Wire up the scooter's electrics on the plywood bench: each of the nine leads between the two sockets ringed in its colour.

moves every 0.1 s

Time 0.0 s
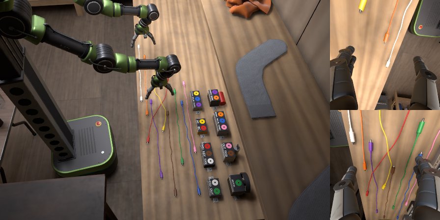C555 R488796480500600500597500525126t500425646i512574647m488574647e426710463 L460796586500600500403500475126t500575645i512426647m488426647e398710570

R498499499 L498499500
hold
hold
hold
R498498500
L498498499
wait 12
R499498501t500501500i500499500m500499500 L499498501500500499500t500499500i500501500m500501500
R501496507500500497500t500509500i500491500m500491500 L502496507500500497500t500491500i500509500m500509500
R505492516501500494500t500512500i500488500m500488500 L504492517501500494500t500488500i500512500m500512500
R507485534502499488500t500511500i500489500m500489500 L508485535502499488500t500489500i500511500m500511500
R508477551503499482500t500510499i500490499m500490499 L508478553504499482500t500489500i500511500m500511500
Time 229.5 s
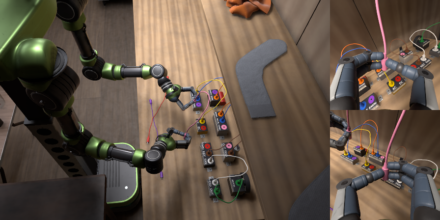C555 R521763397584526548553480418004t500491624i512512630m488512631e401751382 L534759439593513466463537415003t500509625i512490630m488489630e403751489

R489444493521511487500t500520485 L493455438470496499500
R490454493517509489500 L494463450475497500500
R492467494513507492500 L496473463482498501500
R495480496 L497484478489499501500
Rt500517488i500481487m500480487
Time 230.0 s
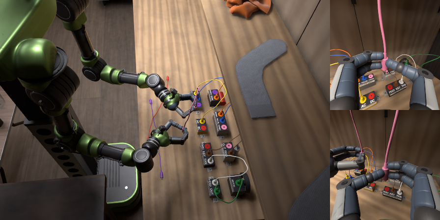C555 R518746395591504541541493409004t500491624i512512630m488512631e393750386 L532746420595503468468509406003t500509625i512490630m488489630e405751487

Rt500515491i500483490m500482489
Rt500514492i500484490m500484490 L498498499499500499500
L498499500
hold
hold
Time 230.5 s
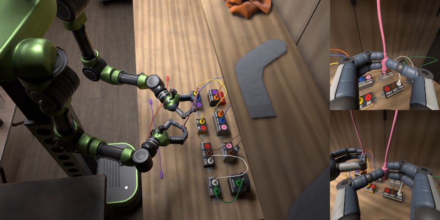C555 R518745394592503540540493409004t500490625i512512631m488512631e393750386 L532745419595502468468507405003t500509625i512490630m488489630e405751487

hold
hold
R498500501 L499499501
hold
L499499501
hold
R499499501
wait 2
R499500500 L499501501
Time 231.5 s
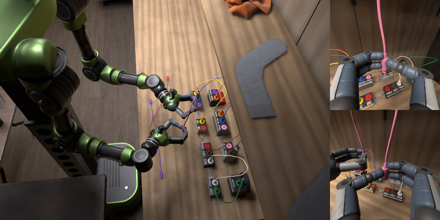C555 R518745395592503540540493409004t500490625i512512631m488512631e393750386 L532745419595502468468507405003t500509625i512490630m488489630e405751487

R499505500e500505500 L499505501e500505500
R499511500e500512500 L499512501e500512500
R499519501e499520500 L499519500e500520500
R499526501e499525500 L499526500e500525500
R499533501e499527500 L499533500e500528500
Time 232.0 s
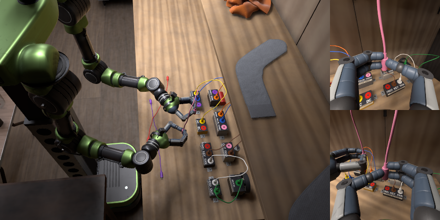C555 R518752395592503540540493409004t500490625i512512631m488512631e393754386 L532751419595502468468507405003t500509625i512490630m488489630e405756487

R499533500e499528500 L499533500e500528500
R499531500e499528500 L498531500e500528500
R498528500e500528500 L498528501e500528500
R498526500e500528500 L498526501e500528500
R499527500e500528500 L499527501e500528500
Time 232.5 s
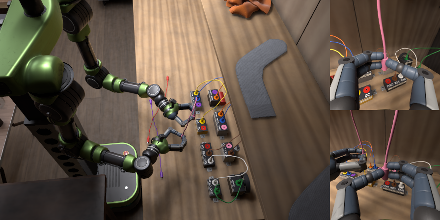C555 R517764395592503540540493409004t500490625i512512631m488512631e393765386 L532764419595502468468507405003t500509625i512490630m488489630e405767487

R499526500e500528500 L499526500e501528500
R499527500e500528500 L499527500e501528500
R499527501e500528500 L499527500e501528500
R499527501e500528500 L499527500e501528500
R499527501e500528500 L499527500e501528500
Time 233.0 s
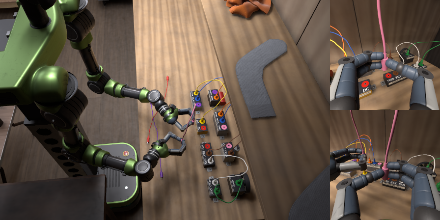C555 R518775395592503540540493409004t500490625i512512631m488512631e393776386 L532775419595502468468507405003t500509625i512490630m488489630e405778487

R499527500e500528500 L499527501e501528500
R499527500e500528500 L499527501e500528500
R499527500e500528500 L499526501e500528500
R499526500e500528500 L499525500e501528500
R499522500e500528500 L499522500e501528500
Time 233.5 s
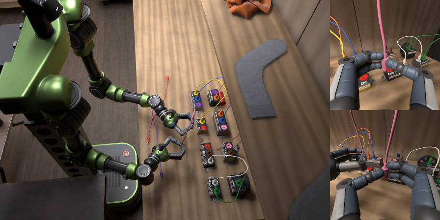C555 R518785395592503540540493409004t500490625i512512631m488512631e393787386 L532785419595502468468507405003t500509625i512490630m488489630e405789487

R499516500e500524500 L499516500e501524500
L499509500
hold
hold
hold
L500501500
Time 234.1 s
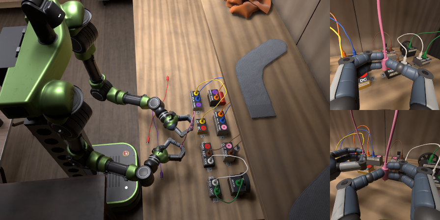C555 R518788394592503540540493409004t500490625i512512631m488512631e393793386 L532788419595502468468507405003t500509625i512490630m488489630e405795487

L504500499
R499500501 L511500497
L523500493
L534500489
L544499485
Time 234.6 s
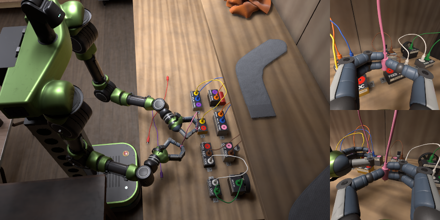C555 R517788395592503540540493409004t500490625i512512631m488512631e393793386 L538788417595502468468507405003t500509625i512490630m488489630e411794485

L549499483
L551499483501500500500
L552499483
L553499483
L553500483
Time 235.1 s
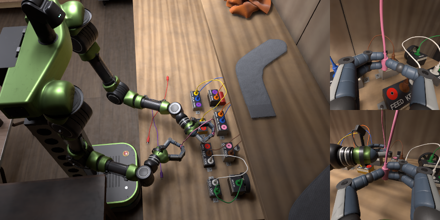C555 R518789395592503540540493409004t500490625i512512631m488512631e393793386 L560789410595502468468507406003t500509625i512490630m488489630e430789477

L552501483
L549503484
L541509487
L532515490
L520519494
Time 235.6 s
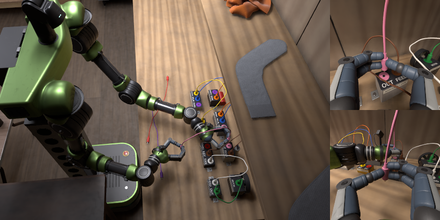C555 R518789394592503540540493409004t500490625i512512631m488512631e393793386 L577792404595502468468507406003t500509625i512490630m488489630e449779470

L510517497
L503512499
L500506500
hold
hold
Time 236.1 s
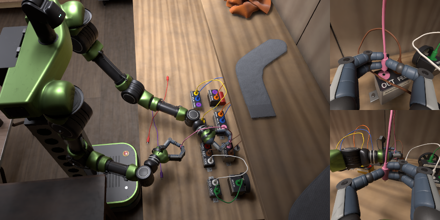C555 R517789395592503540540493409004t500490625i512512631m488512631e393793386 L579796403595502468468507406003t500509625i512490630m488489630e453776469

hold
hold
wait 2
L500502501
L501504501
L501506501
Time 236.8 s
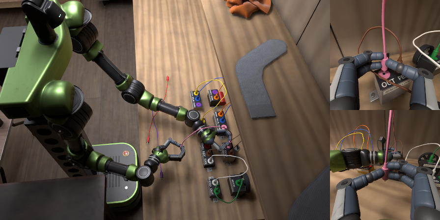C555 R518789395592503540540493409004t500490625i512512631m488512631e393793386 L579797403595502468468507406003t500509625i512490630m488489630e453775469

L501507501
L500507500
L500507500
L500508500
L499509501
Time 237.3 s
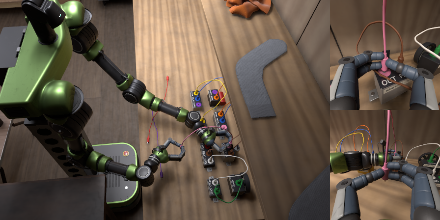C555 R517789395592503540540493409004t500490625i512512631m488512631e393793386 L580800403595502468468507406003t500509625i512490629m488488630e455774468

L498512501
L497515502
L496518502
L495521503
L495523503
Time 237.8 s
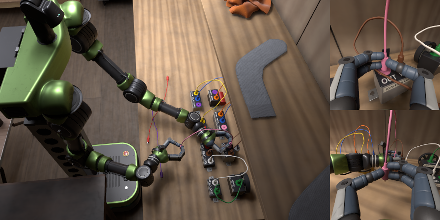C555 R517788395592503540540493409004t500490625i512512631m488512631e393793386 L580802403595501468468508406003t500509625i512490630m488488631e457772467

L494524503
hold
hold
hold
hold
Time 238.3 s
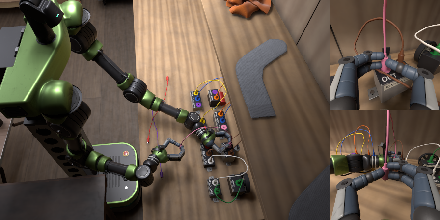C555 R517788395592503540540493409004t500490625i512512631m488512631e393793386 L580802403595500468468507406003t500509625i512490630m488488631e457772467

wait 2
L497514502501500502500
L498507501500500501500
L498502501
L499499500500500500500m500522485
L499498500t500485490i500514491m500516490
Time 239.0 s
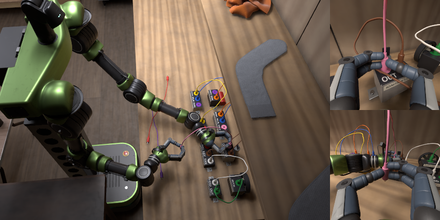C555 R518789395592503540540493409004t500490625i512512631m488512631e393793386 L580802403595501468468507406003t500509625i512490630m488488631e456773468

Lt500498499i500502497m500504496
Lt500508504i500493501m500495500
Lt500510505i500492501m500494500
Lt500510505i500492502m500494500
Lt500508503i500496501
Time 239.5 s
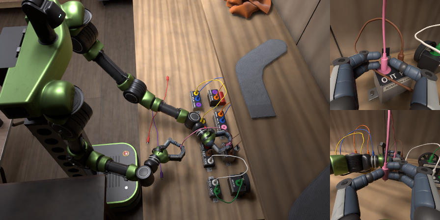C555 R518789394592503540540493409004t500490625i512512631m488512631e393793386 L580801403595500468468508406019t500519630i512483631m488483631e456773468

Lm500499500
hold
Lt500501500
Lt500496498i500502499m500502499
Lt500491496i500505498m500504498
L498498502t500488494i500508497m500507497
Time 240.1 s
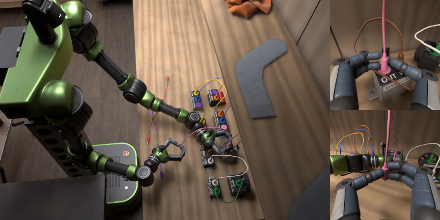C555 R518789394592503540540493409004t500490625i512512631m488512631e393793386 L580801403595500468468507406015t500517628i512485630m488484629e456773468

L497495502
L495492503t500496499i500504499m500504499
L493490503t500501502i500500501m500502501
L491490503t500505504i500497502m500499502
L491487503t500504503i500498502
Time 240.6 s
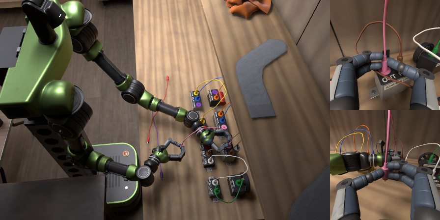C555 R518789395592503540540493409004t500490625i512512631m488512631e393793386 L578799404595501468468508406009t500514628i512488629m488487630e453776469

L492484503t500506502i500494502m500495501
L492481503i500495501
L492480503
L491481503
L488483504
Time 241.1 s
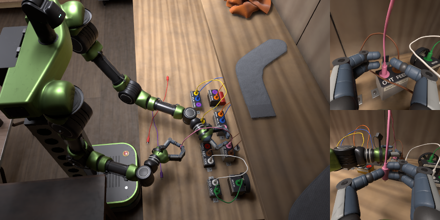C555 R518789395592503540540493409004t500490625i512512631m488512631e393793386 L575792405595501468468508406018t500518629i512483631m488483631e448779471

L483486506
L477490508
L476492509
L476494509
L470493511
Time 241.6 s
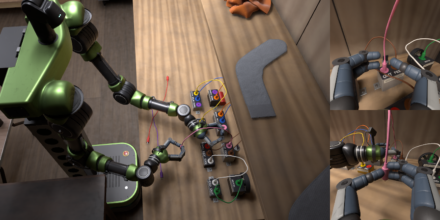C555 R517789395592503540540493409004t500490625i512512631m488512631e393793386 L567789408595501468468508406019t500519629i512483631m488483631e440784474

L462492513
L452490516
L447489518
R500499502 L444490520
R502499505 L444491522500501500500t500501500i500499500m500499500
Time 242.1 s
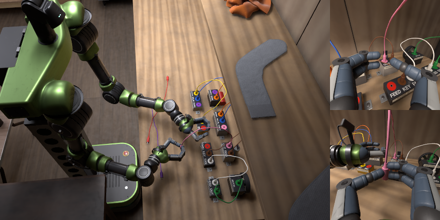C555 R518789395592503540540493409004t500490625i512512631m488512631e393793386 L551786413595501468468507406019t500519629i512483631m488483631e424791480

R507500510 L445494526500502500500
R511500516 L447498529500503500500
R515500522500501500500 L449502532500504501500m500499500
R518500526 L450504533500505501500
R520499528 L449505531500505501500
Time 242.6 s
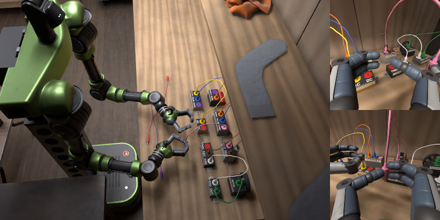C555 R523789402592503539540493408004t500490625i512512631m488512631e395793383 L529786426593502463463507407021t500519629i512482631m488482631e404795488

R522500530 L448506526500505500500
R525500531 L449506517500506500500
R528501532 L453506510499506500500
R535502531 L463504504
R541504529t500516490i500483489m500482489 L474503501499503500500
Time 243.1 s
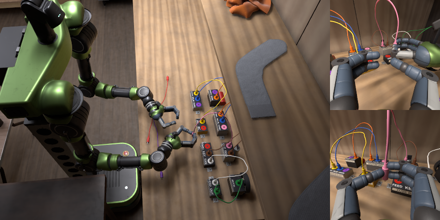C555 R534789413592503539539493408004t500490625i512512631m488512631e403794380 L511788431590503457457507410021t500519629i512482631m488481631e386794493

R547506527500500499500t500518487i500481487m500480487 L485502500
R551507525t500520485i500479486m500478485
R553508524t500520484i500478485m500477484
R553508524
R553508524
